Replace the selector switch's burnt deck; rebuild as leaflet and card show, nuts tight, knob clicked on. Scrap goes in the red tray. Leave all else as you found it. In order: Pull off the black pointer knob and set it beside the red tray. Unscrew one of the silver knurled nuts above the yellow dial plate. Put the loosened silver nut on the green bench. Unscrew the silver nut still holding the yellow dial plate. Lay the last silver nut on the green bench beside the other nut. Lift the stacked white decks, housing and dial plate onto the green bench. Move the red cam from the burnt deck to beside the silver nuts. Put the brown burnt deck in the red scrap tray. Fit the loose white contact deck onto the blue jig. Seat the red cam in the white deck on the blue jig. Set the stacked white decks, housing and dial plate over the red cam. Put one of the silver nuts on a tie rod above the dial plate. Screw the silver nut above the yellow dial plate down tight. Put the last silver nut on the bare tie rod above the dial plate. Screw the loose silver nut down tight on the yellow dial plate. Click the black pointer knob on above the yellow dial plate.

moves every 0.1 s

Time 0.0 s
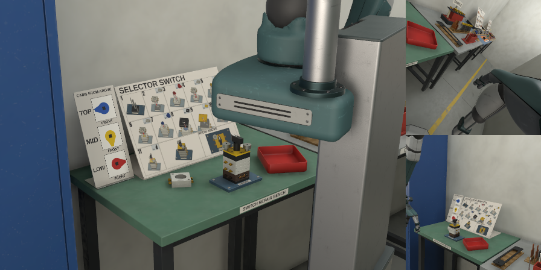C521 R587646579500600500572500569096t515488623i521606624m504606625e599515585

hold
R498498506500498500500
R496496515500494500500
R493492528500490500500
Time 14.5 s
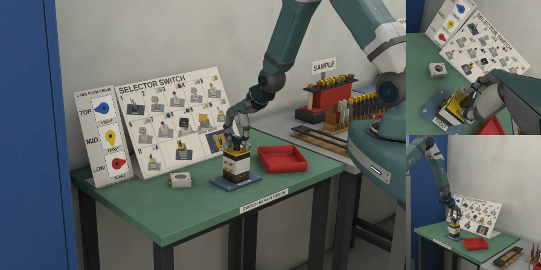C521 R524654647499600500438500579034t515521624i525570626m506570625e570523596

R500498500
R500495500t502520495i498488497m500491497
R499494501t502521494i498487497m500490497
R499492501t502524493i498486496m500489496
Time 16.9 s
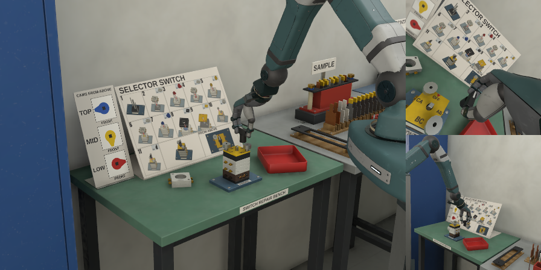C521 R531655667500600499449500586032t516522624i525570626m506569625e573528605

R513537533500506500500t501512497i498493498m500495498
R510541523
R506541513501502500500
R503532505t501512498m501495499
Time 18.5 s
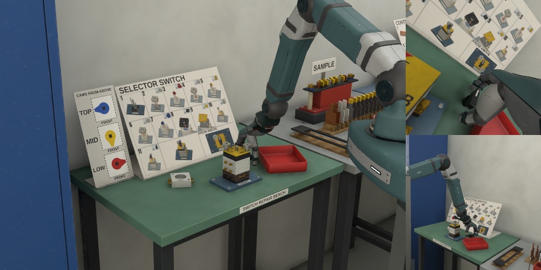C521 R535682678500600500454500589059t515510624i524584625m506584625e570550620

hold
hold
R499489500
R500478500
R500474500
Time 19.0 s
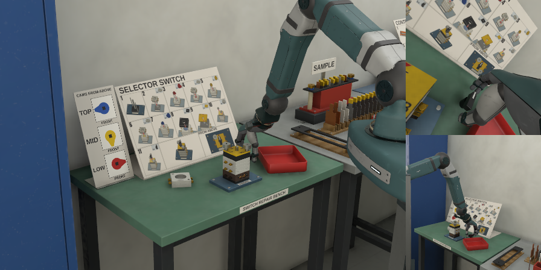C521 R535678678500600500454500589059t515510624i524584625m506584625e571547618

R500477500
R500487500
R500495500
hold
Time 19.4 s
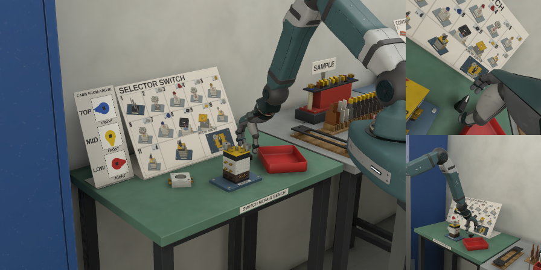C521 R535671678500600500454500589059t515510624i524584625m506584625e572542616

hold
hold
Rt500497501i499503501m500495499
Rt500491501i497510501m499479490
Rt500484500i494517499m499466472
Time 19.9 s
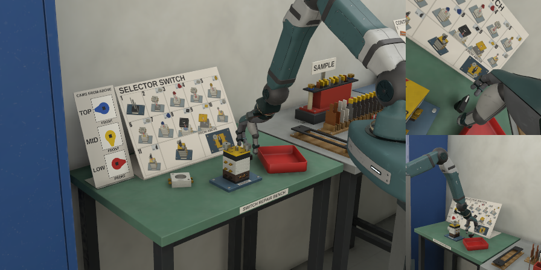C521 R535671678500600500454500589061t515504625i521591627m505569618e572542616

Rt500482498i494517497m500468458
Rt500487498i495511498m501482466
Rm500494480
Rm501499491
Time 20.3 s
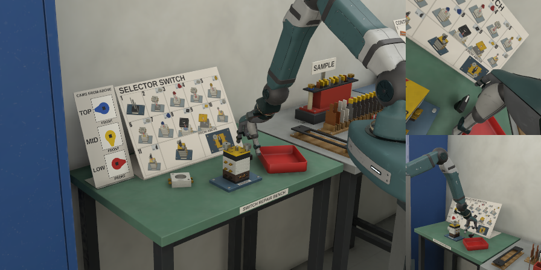C521 R535671678500600500454500589071t515488623i516605624m506544578e572542616

hold
R500498500t500505501i499495501
R500490500t500516501i500487501
R499479498t500515501i500488500
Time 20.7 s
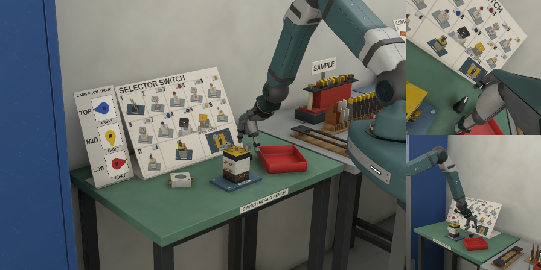C521 R535668678499600500454500589055t515499625i515593627m506544575e572541615

R495467492500498500500t500512500i500492499
R490460483500496500500t500512500i500491499
R482466470500494500500t500513500i500488500
R476477460500492500500t500512500i500487500
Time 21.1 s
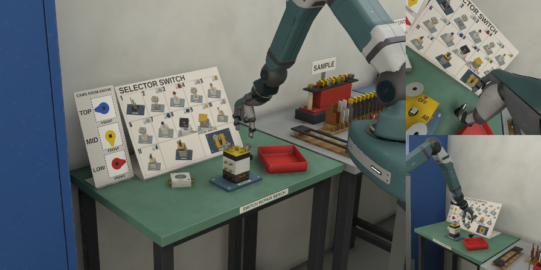C521 R530654669499600500448500586033t515514625i515581625m506544575e574529606

R472487455500490499500t500502500i500497500m500500499
R471493453500489499500t500506499i500494499m500500497
R474500457499490500500t500502500i500497500m500499500
R479506465499492500500t500499500i500500501m500500501
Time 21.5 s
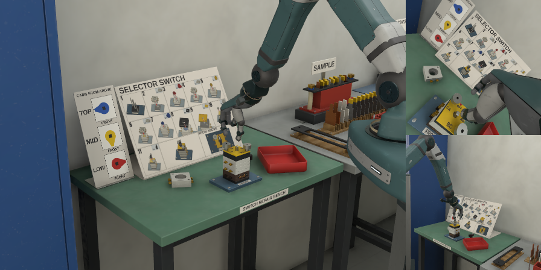C521 R519652651500600500436500577025t515519624i515574625m506543574e569524597

R487513480t500503500i500496500m500500501
R494515492500498500500t500499500i500499500
R498510498t500505499i500495499m500500499
R499504499t500500501i500501500m500500501
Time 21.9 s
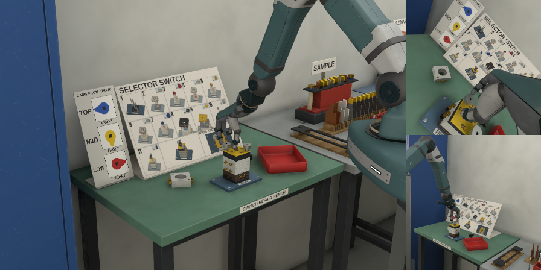C521 R516657648500600500434500575022t515520624i515572625m506543574e566526597

Rt500500501m500500501
Rt500499500
R500500499
R501500491500499500500
R502501482500498500500
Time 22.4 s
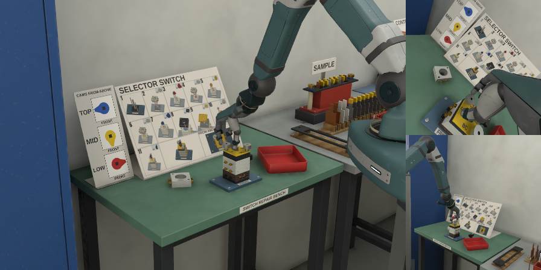C521 R516657646500600500433500575024t515520624i515574625m506543575e566526597

R504501481500498500500
R506501484
R509500488i500494500
R513500493i500493499
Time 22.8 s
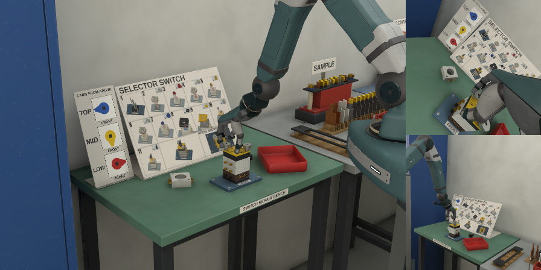C521 R518657640500600500432500573026t515520624i515579626m506543575e566524594

R515500500500503500500i500493499
R515500508499504500500i499494499
R511500514499504500500
R507501518500504500500i498502500
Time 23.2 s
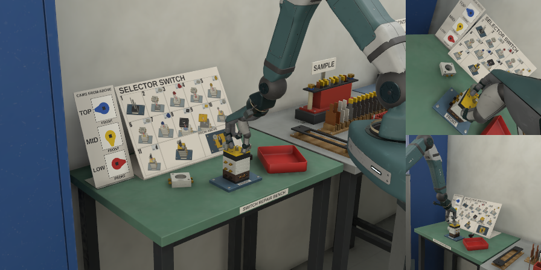C521 R523657641500600500435500576021t515520624i516568624m506543575e568524595

R500501518i498505501
R494501517i498507501
R491500511i499509502
R489500504500499500500i499509501
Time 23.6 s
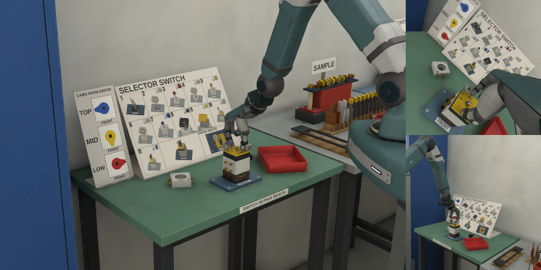C521 R522657647500600500437500577023t515520624i514572625m506543575e568525597

R489500497500497500500i500506501
R489500492500497500500
R491500489500497500500
R494500487500497500500i501498499
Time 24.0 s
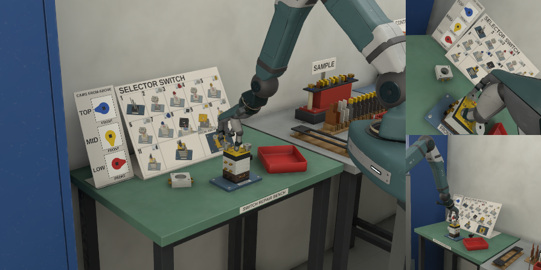C521 R517657645500600500434500575027t515520624i514580626m506543575e566526596

R500500486i501496499
R504500486500499500500i501494499
R509499490i501492500
R512499494500501500500i501491500
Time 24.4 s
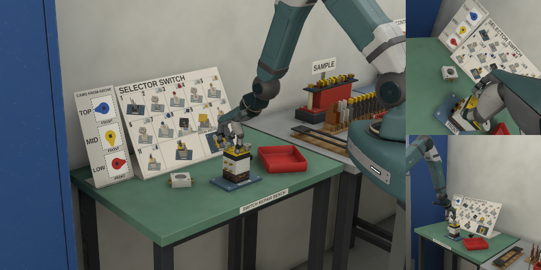C521 R518657639500600500432500573027t515519624i516579626m506543575e566524594

R514500501500502500500i500492499
R514500508500504500500i499494499
R512500514499504500500
R507500517500504500500i498502500
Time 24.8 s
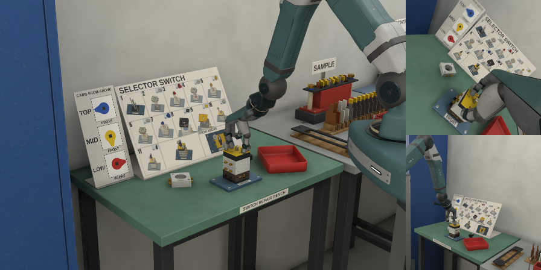C521 R523657641500600500435500576021t515519624i516567624m506543575e568524595

R500500518i498505501
R494500517i499507501
R491500511i499509501
R489500504500499500500i499509501
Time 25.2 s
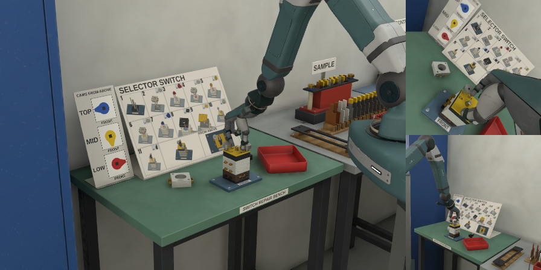C521 R522657647500600500436500577022t515520624i515571625m506543575e568525597

R488500498500498500500i500508501
R488500493500497500500
R490500489500497500500
R494500487500497500500i501498500
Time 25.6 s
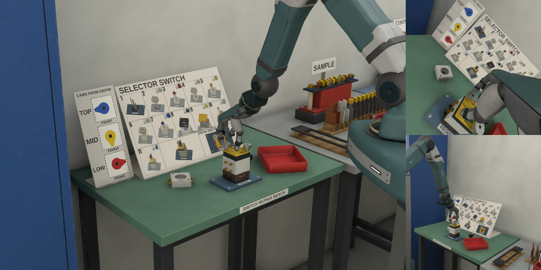C521 R518657645500600500434500575027t515520624i514580626m506543575e566526596

R499499486500498500500i501496500
R504499486i501494500
R509500490i500493500
R512500494i500492499
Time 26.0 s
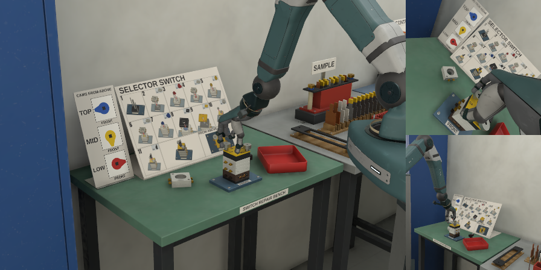C521 R518657639500600500432500573027t515519624i516579626m506543575e566524594

R514500501500502500500i500492499
R514500508500504500500i499494499
R511500514499504500500
R507500518500504500500
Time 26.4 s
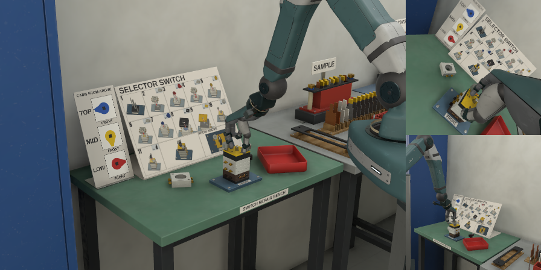C521 R523657641500600500435500576021t515519624i516568624m506543575e568523595

R500500519500503500500i498505501
R494500517i498507501
R491500511500500500500i499509501
R489500504500499500500i499509501
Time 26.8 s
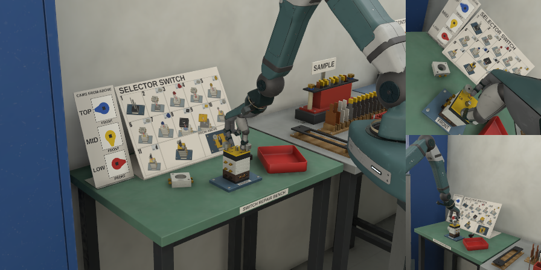C521 R522657647500600500436500577022t515520624i514571625m506543575e568525597

R489500497500498500500i500507501
R488500493500497500500
R490500489500496500500
R493500487500497500500
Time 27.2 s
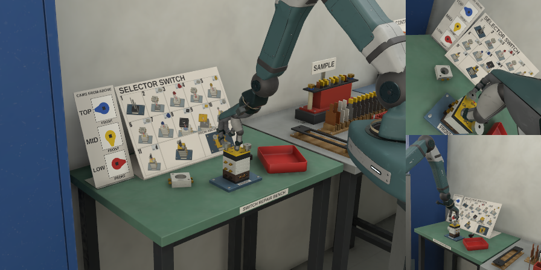C521 R518657645500600500434500575027t515520624i514580626m506543575e566525596

R499499486500498500500i501496499
R504499486i501494499
R509500489i502492499
R512500493i501490499
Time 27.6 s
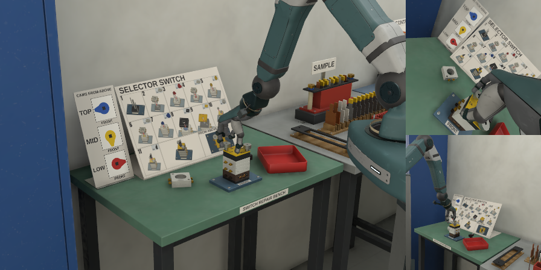C521 R518657639500600500432500573027t515519624i516580625m506543575e566524594

R514500500500502500500i500491499
R514499508500504500500i499494500
R511499514500504500500
R507500517500504500500
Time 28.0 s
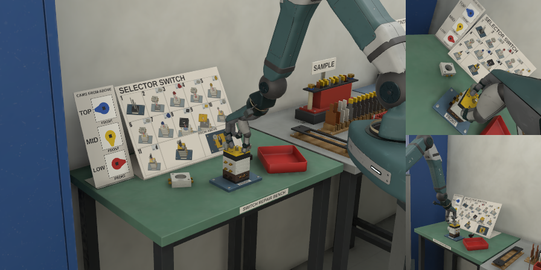C521 R523656641500600500435500576021t515519624i516568625m506543575e568523595

R500500518i499504501
R494500516i499506501
R490500510i499509501
R489500504500499500500i499509501
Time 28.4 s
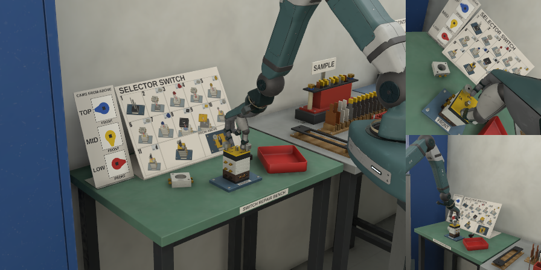C521 R522656647500600500436500577022t515520624i515570625m506543575e568525597

R488500497500498500500i499508500
R487500494500497500500
R489500498
R491501504i501498500
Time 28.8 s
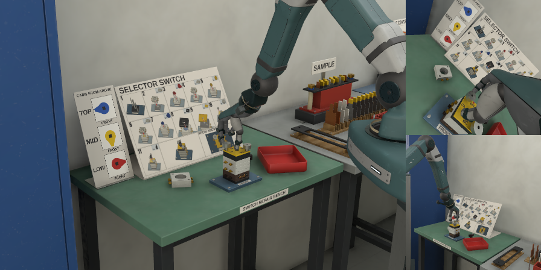C521 R518656646500600499434501575026t515520624i514578625m506543575e566526596

R495500506i501497500
Ri501497500
hold
Ri500498500
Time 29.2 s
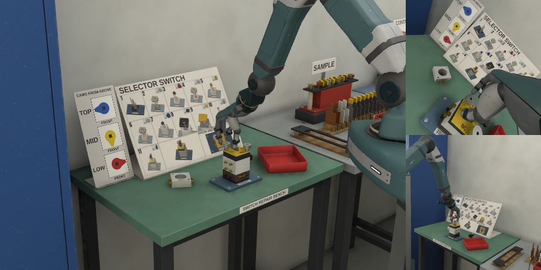C521 R516657647500600499434501575025t515519624i515576625m506543575e566526597

R499500498
R496500489500498500500
R495500480501496500500
R501500477501496500500
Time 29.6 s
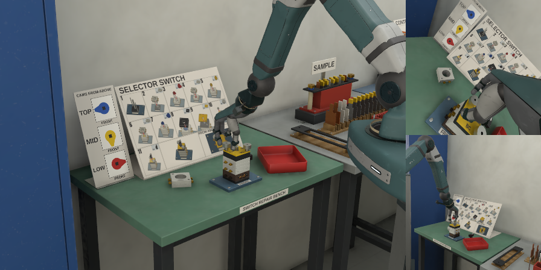C521 R515657643500600500432500573024t515519624i515574625m506543575e565526595

R509500480
R515499486
R517500492499502500500
R518500501499504500500
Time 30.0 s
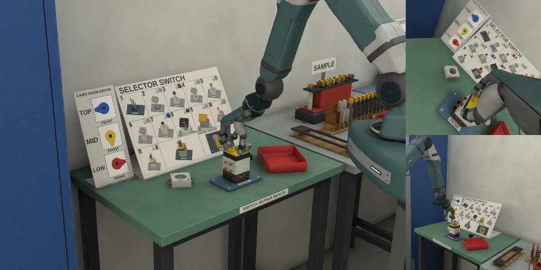C521 R520656637500600500431500573024t515519624i515574625m506543575e567523593

R518500508500505500500
R513500516500505500500
R507500522500504500500
R497500523
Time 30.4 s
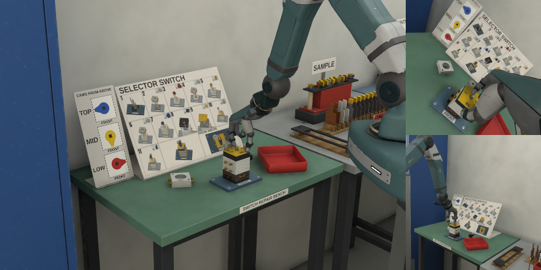C521 R526656643500600500437500577024t515519624i515574625m506543575e569523596

R490500520500501500500
R488500513500500500500
R488499506500499500500
R487499495500497500500
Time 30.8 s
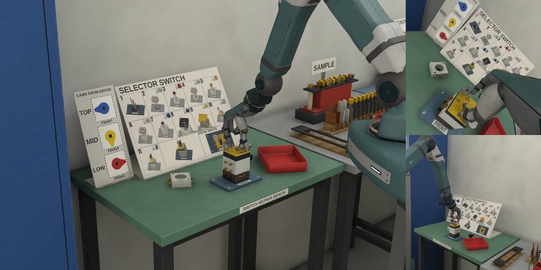C521 R521656649500600500437500577024t515519624i515574625m506543575e568525597

R487500486500496500500
R490500484500496500500
R494500485500497500500
R500500485500498500500i501495500
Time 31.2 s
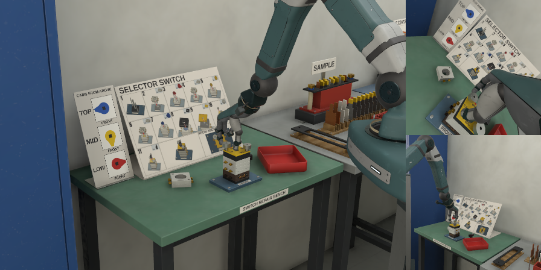C521 R517656644500600500433500574027t515519624i514579626m506543575e566525595

R505500485500498500500i501493500
R509500488500499500500
R513500493500501500500i501491499
R515500500500503500500i500493499
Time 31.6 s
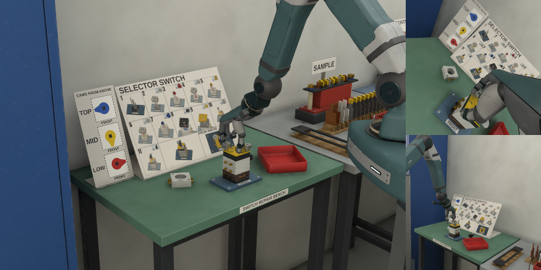C521 R520656639500600500432500573024t515519624i516574626m506543575e567523594

R514500507500504500500
R511500513500504500500
R506500516500504500500i499501500
R500500517i499504500
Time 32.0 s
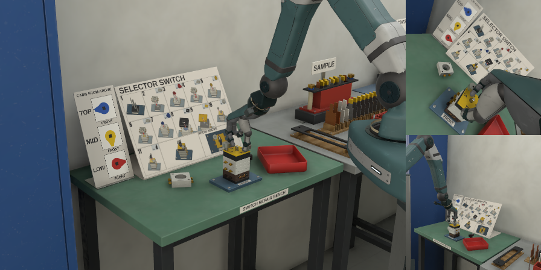C521 R524656643500600500436500577021t515519624i516567624m506543575e569523595

R494500516i499506501
R491500511i499509501
R489501503500499500500i499510501
R488501496500497500500i499508501
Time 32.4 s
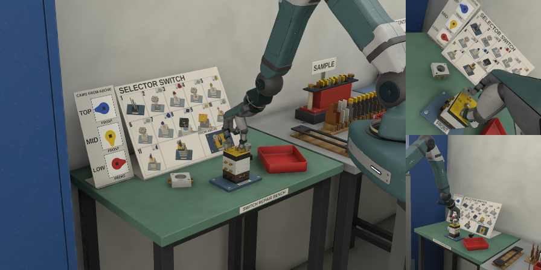C521 R521656647500600500436500577024t515520624i515573625m506543575e568525597

R488500494500497500500
R489501498
R491502504i501498500
R495501506i501497500
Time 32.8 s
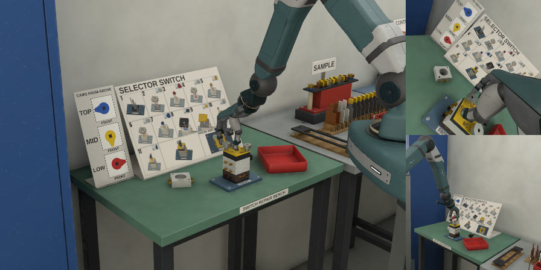C521 R517657647500600500434500575026t515520624i514578626m506543575e566526597

Ri501497499
hold
Ri500499500
Rt500504500i500496500
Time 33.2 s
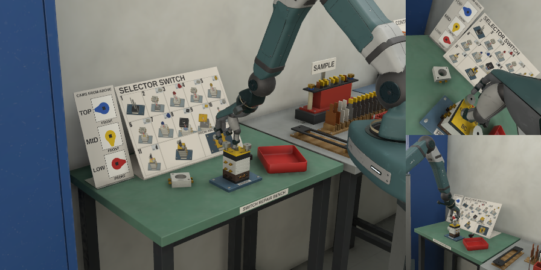C521 R516657647500600500434500575025t515519624i515575625m506543575e566526597

R499500501
R498500502i500496500
R498500502t500503500i500497500m500500499
Rt500501500
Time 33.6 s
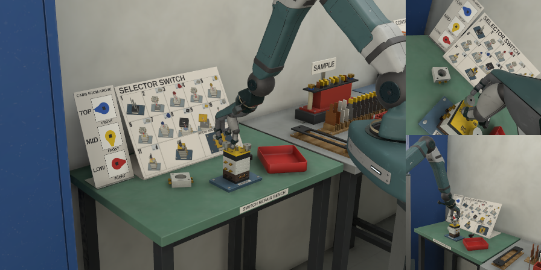C521 R516657648500600500434500575019t515523624i515571625m506543575e565527597

Rt500503500i500497500
Rt500499500i500501500
Rt500503500i500497500
Rt500504500i500496500
hold
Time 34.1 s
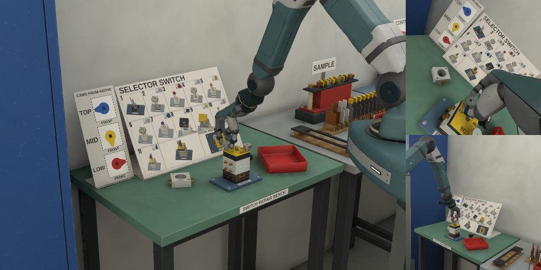C521 R516657648500600500434500575013t515527624i516567625m506543574e565527597

Rt500504500i500496500
Rt500504500i500496500
Rt500499500i500496500
Rt500501499i500498499
Rt500506498i500495498m500500499
Rt501510498i501492498m500500497
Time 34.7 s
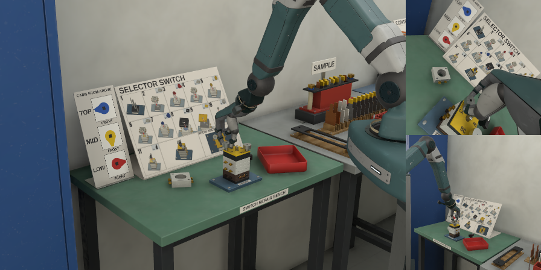C521 R516657648500600500434500575009t515529624i515563625m506544573e565527597

hold
Rm500500497
Rt500508498i501492498m500500497
Rm500500497
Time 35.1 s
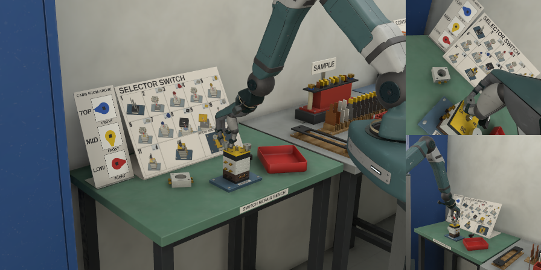C521 R516657648500600500434500575009t515530624i515563625m507544569e565527597

Rm500500497
hold
Rm500500497
hold
Rm500500497
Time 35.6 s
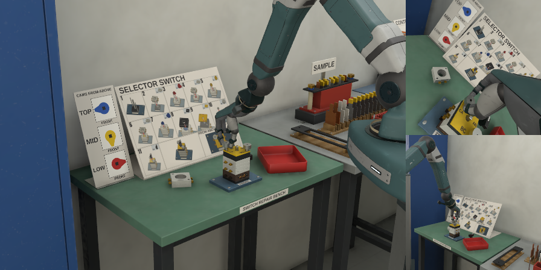C521 R516657648500600500434500575009t515530624i515563625m507544565e565527597

hold
hold
Rm500501499
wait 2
Rt501504499i501496499m500499502
Rt500496500i500504500m500499503
Rt500495500i500505500
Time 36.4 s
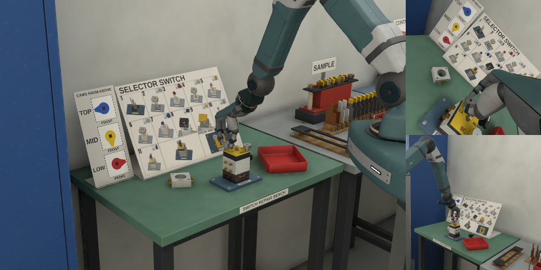C521 R516657648500600500434500575010t515529624i516564625m507544565e565527597

Ri499504500m500500503
Rt501498500
Rt502500500m500500502
Rt502501500i500499500
Rt501505499i501494499m500500502
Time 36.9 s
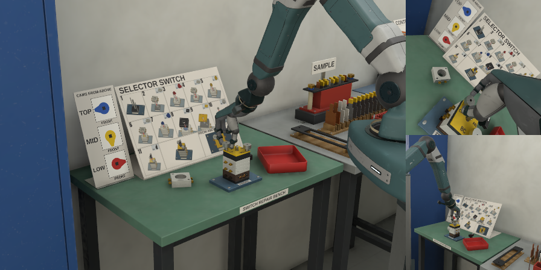C521 R516657648500600500434500575016t517525624i515568625m507544568e565527597

Rt500511498i501489498
Rt500514498i502486498
Rt497511498
hold
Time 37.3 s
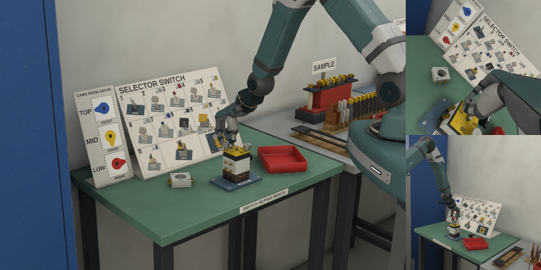C521 R516656648500600500434500575008t516530624i516563626m507543569e566527597

Rt496511497i503489496
Rt496512497i504488496m500500501
Rt496513497i505488496
Rt496514498i504488497
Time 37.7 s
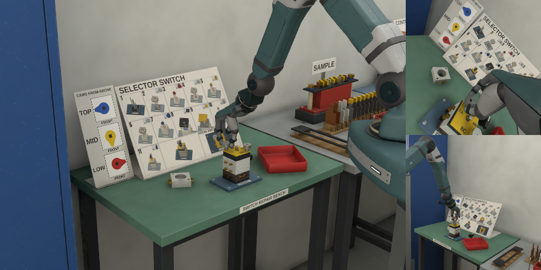C521 R516657648500600500434500575008t512530624i520562625m507543570e566527597

Rt497515498i503487497
Rt498515498i501487497
Ri500487496
Rt496503499i503498499
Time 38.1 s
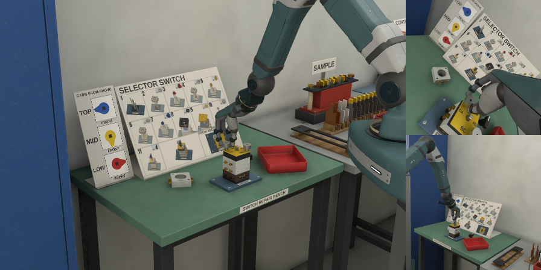C521 R516656648500600500434500575002t504534625i527558626m507544570e566527597

Rt495500500i504501500
Rt496498500i504503500
Rt501495500i499505500
Rt508493500i492507500
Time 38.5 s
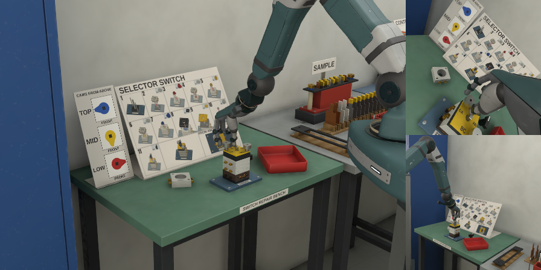C521 R516657648500600500434500575005t500533625i530561625m507544570e566527597

Rt514492500i486507500
Rt514494500i487505500
Rt510500499i493499499
Rt504508498i498492499
